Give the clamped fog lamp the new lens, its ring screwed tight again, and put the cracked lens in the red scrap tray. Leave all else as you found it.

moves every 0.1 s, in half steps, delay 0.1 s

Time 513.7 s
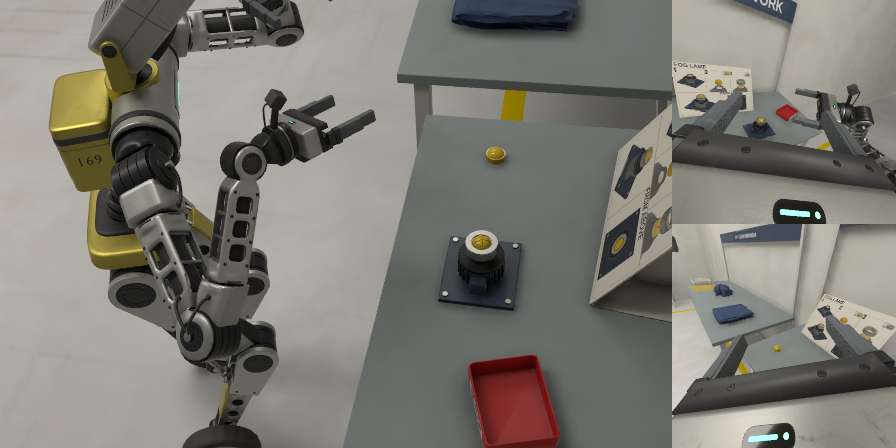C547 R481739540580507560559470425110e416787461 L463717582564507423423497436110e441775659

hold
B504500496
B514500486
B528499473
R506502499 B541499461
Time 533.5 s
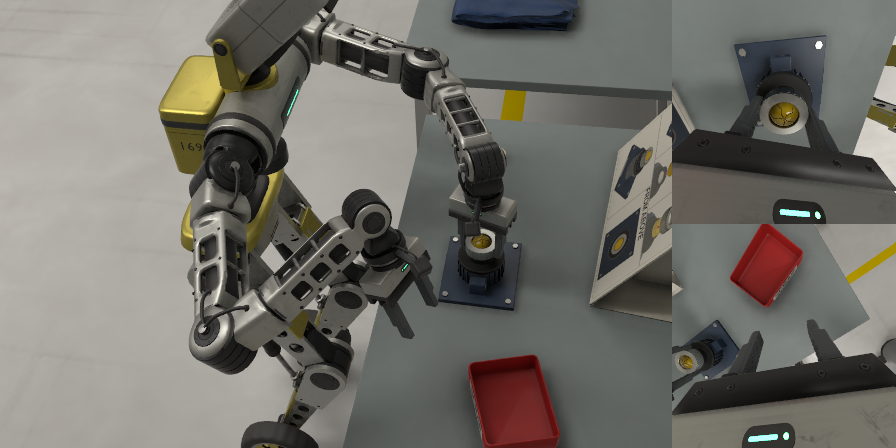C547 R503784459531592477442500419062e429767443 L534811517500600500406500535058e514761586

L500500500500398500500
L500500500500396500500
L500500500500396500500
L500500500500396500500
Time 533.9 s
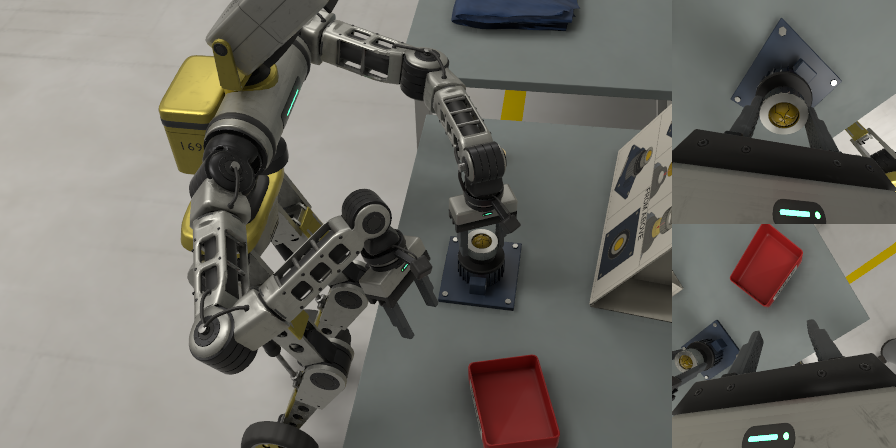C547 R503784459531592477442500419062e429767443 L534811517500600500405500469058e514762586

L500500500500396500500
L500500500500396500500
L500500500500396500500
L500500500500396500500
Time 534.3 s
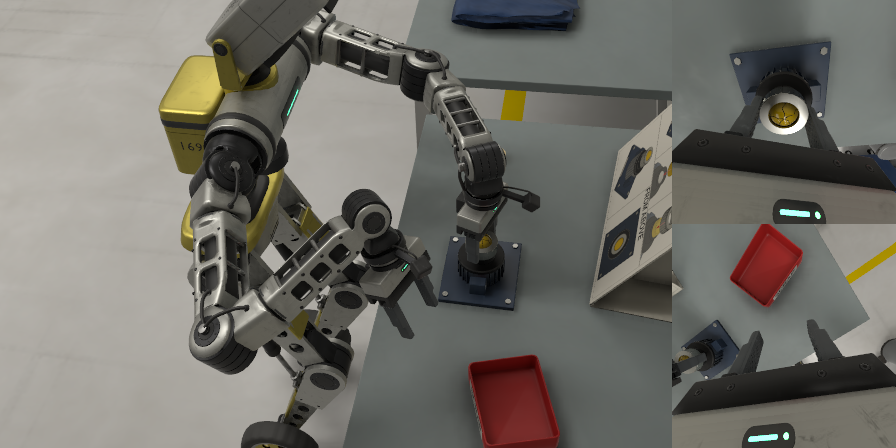C547 R503784459531592477442500419062e428767443 L534811517500600500454500411058e514763586

L500500500500396500500e498508499
L500500500500396500500
L500500500500396500500
L500498500500398500500
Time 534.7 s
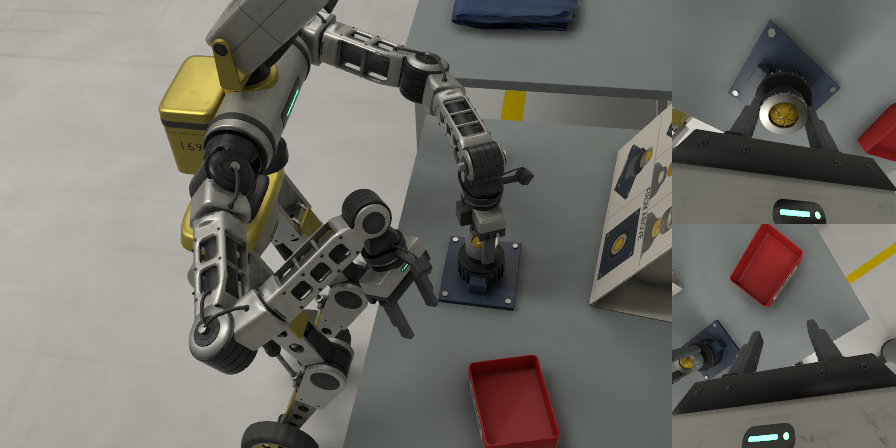C547 R503784459531592477442500419062e429767443 L534811517500600500539500408058e514764586

L500496500500398500500
L500496500500396500500
R500500500 L500494500500396500500e496510495
L500494500500396500500
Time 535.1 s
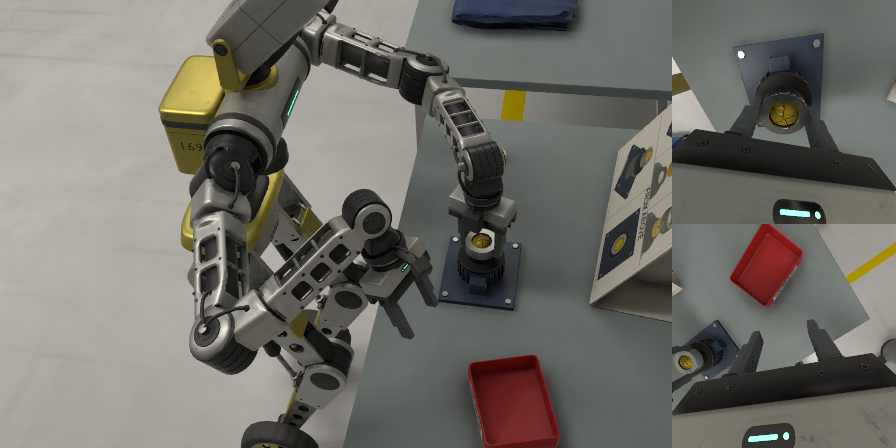C547 R503784459531592477442500419062e429767443 L534810517500600500592500461058e514765586

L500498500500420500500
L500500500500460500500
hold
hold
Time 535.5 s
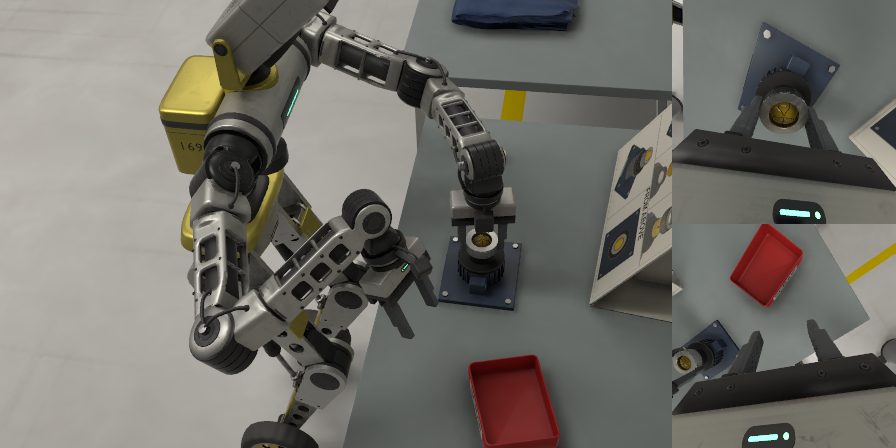C547 R503785459531592477442500419062e429767443 L534810517500600500600500497058e513766585

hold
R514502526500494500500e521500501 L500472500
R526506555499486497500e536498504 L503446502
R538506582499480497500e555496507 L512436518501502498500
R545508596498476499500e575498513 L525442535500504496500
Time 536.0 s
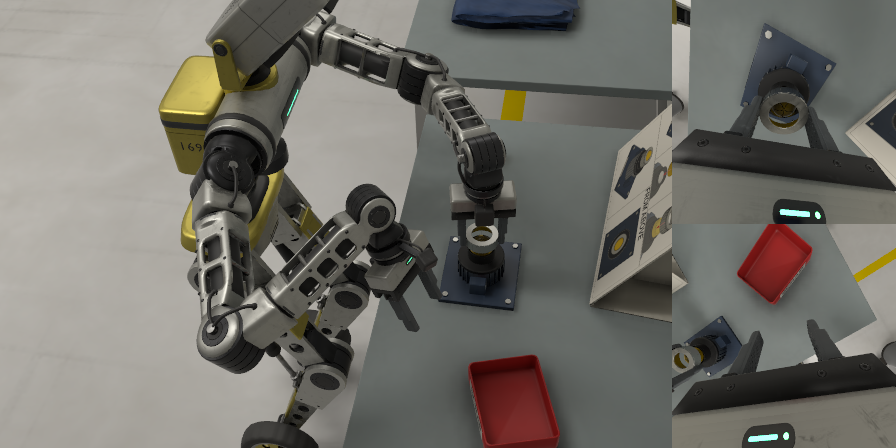C547 R506785465533592479446500416062e432767443 L535805517500600500600500497059e514763585

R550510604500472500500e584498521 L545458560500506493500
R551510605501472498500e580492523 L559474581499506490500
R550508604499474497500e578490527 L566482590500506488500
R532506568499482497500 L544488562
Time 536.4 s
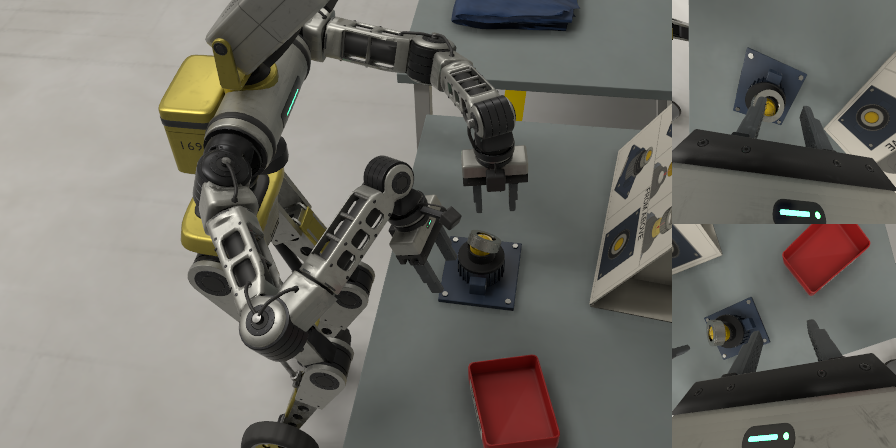C547 R518787489538591486465500406062e454765449 L545795532507600499599493493048e521760600

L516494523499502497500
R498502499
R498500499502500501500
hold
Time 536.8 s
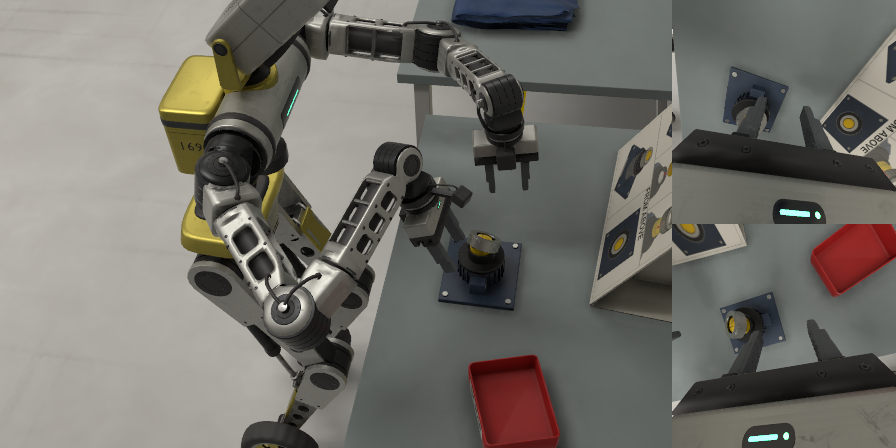C547 R520788495539591488471500404062e456765450 L549793537509600499599490491048e522760603

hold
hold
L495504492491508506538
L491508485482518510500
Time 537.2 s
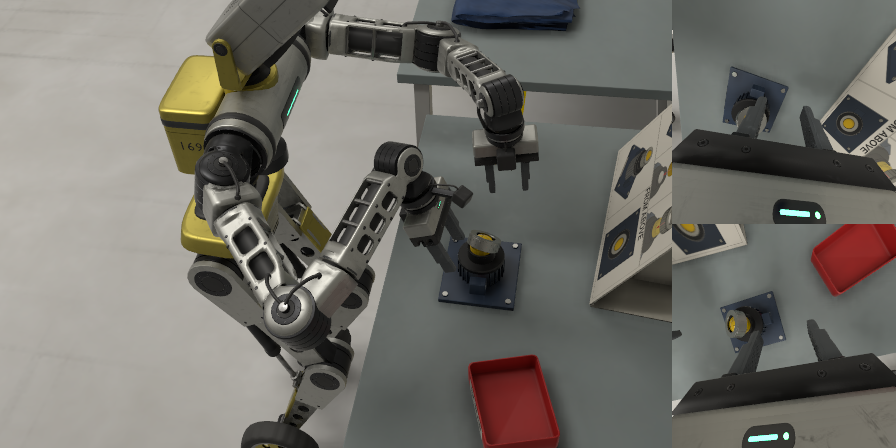C547 R520788495539591488471500404062e456765450 L549794537509600498599491491051e522760604

L488512482477522514500
L486512481477522514500
L486512481475522513500
L487510480475522513500
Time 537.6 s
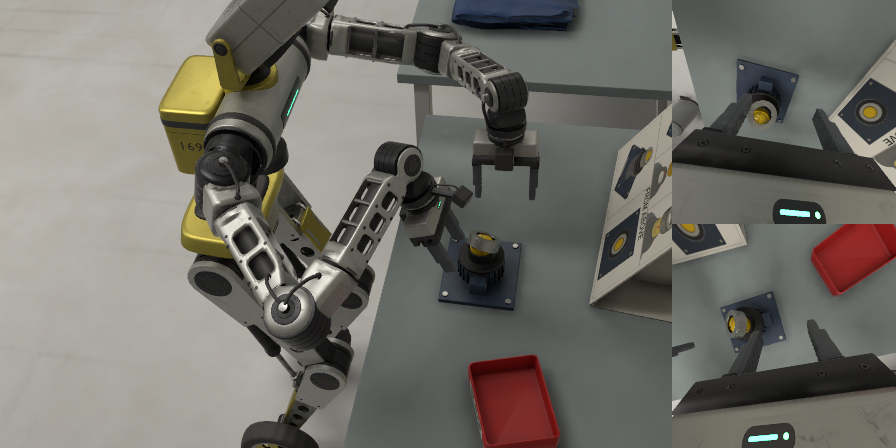C547 R520788495539591488471500404062e456765450 L546796534499599483597497478086e522764607

L486510481476522515500
L486510481476522515500
L486510481477522514500
L485508483477522514500
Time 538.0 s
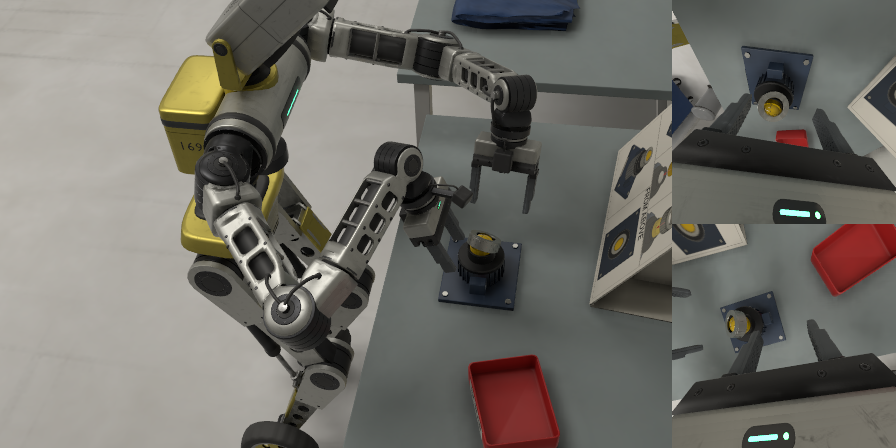C547 R520788495539591488471500404062e456765450 L543798529485593467592501462086e522770609

L485508483475522513500
L486508484477520514500
L489506488481516511500
L492504490486512507500
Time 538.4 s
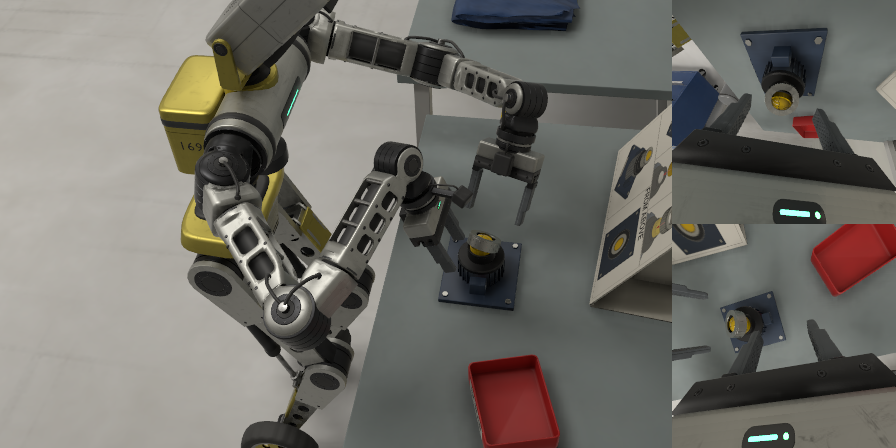C547 R520788495539591488471500404062e456765450 L540800526470584455585502447086e521775609

hold
hold
L500500500
hold
hold
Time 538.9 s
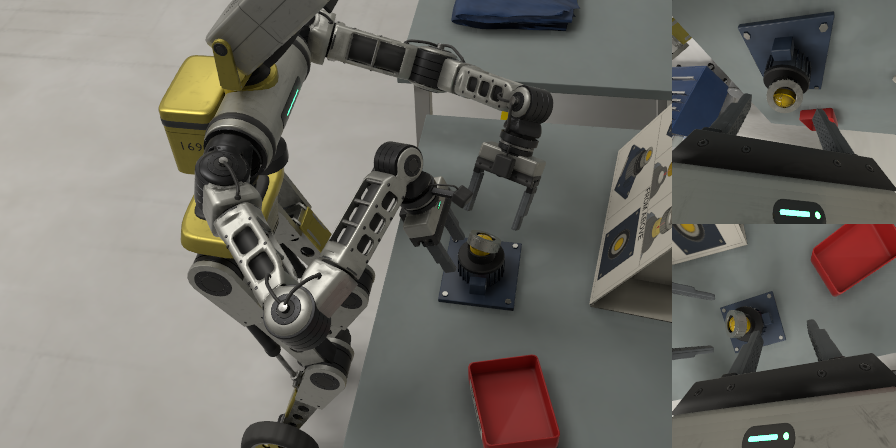C547 R520788495539591488471500404062e456765450 L539800525464580452582501442086e520777609

L494514491497500501500
L489528481497500501486
L485532479497500501500
L487528480497500501500
